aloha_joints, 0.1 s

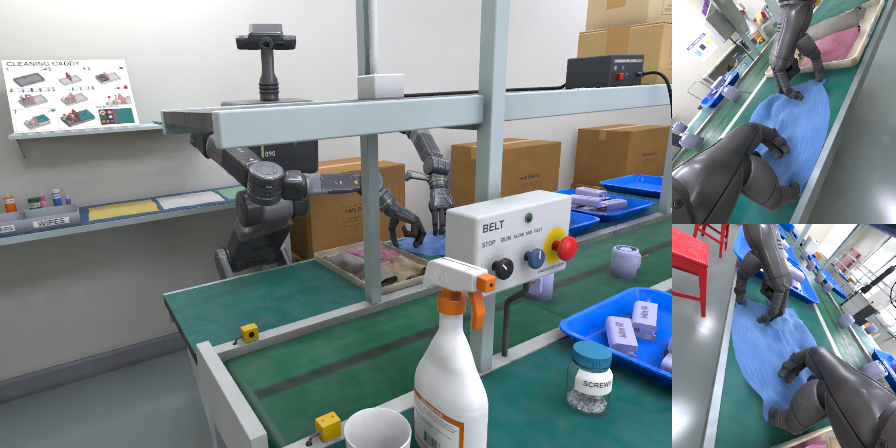R joints 71 -7 -91 74 48 -51 31, 433 235 15, 1 2 -100, 53 85 2, 42, tips 14 18 124, 24 75 125, 6 75 125, -10 40 66, -21 39 59. L joints 67 89 -93 108 97 -24 -27, 388 401 15, 2 -1 -100, -83 56 -3, 42, tips 15 -18 124, 24 -75 125, 6 -75 125, -10 -40 66, -21 -39 59. Torso joints 245. Base. Camera 1482 -620 461, -83 49 -27, 51 86 -5
[1.165, 1.561, -1.623, 1.888, 1.701, -0.419, -0.467, 0.44, 0.015, -0.018, 0.124, 0.024, -0.075, 0.125, 0.006, -0.075, 0.125, -0.010, -0.040, 0.066, -0.021, -0.039, 0.059, 1.235, -0.125, -1.586, 1.289, 0.831, -0.897, 0.547, 0.44, 0.014, 0.018, 0.124, 0.024, 0.075, 0.125, 0.006, 0.075, 0.125, -0.010, 0.040, 0.066, -0.021, 0.039, 0.059, 0.245, 0.000, 0.000, 0.000]

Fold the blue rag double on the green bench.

[1.158, 1.559, -1.628, 1.884, 1.710, -0.402, -0.480, 0.44, 0.015, -0.018, 0.124, 0.024, -0.075, 0.125, 0.006, -0.076, 0.125, -0.010, -0.040, 0.066, -0.022, -0.040, 0.059, 1.229, -0.127, -1.589, 1.280, 0.828, -0.891, 0.544, 0.44, 0.015, 0.018, 0.125, 0.024, 0.075, 0.126, 0.006, 0.075, 0.125, -0.010, 0.040, 0.066, -0.021, 0.039, 0.059, 0.245, 0.000, 0.000, 0.000]
